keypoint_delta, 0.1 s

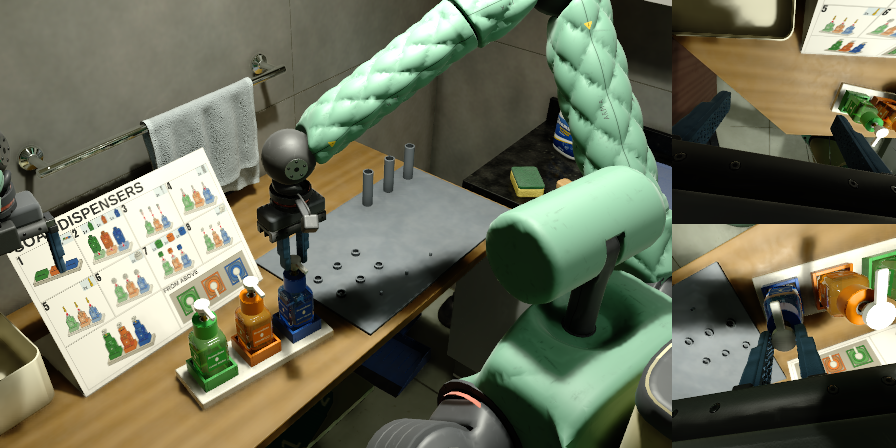R -80 770 946, -1 100 0, -80 -1 -60, 24. L -456 640 742, 0 100 0, 80 0 61, 110. Camera 1776, 0 59 81, 100 1 0

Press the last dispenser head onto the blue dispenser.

R501499498481499486519500516 L501499500499501500499500499
